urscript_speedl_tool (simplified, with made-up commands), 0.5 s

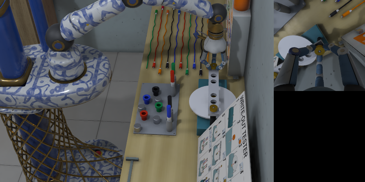R 230 1166 1379, 0 100 0, 95 0 33, 24, tips 0 -19 146, 19 9 147, -17 10 146. Base. Camera 1302, -5 68 73, 100 7 0

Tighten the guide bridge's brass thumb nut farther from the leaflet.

speedl(in_tool([-0.002, 0.000, -0.002, -0.01, 0.00, 1.96]), a=5)
rq_move(238)
set_thumb([0.000, 0.000, 0.000])
set_index([0.000, 0.002, -0.002])
set_middle([-0.002, -0.001, 0.000])
set_base([0.000, 0.000, 0.000])
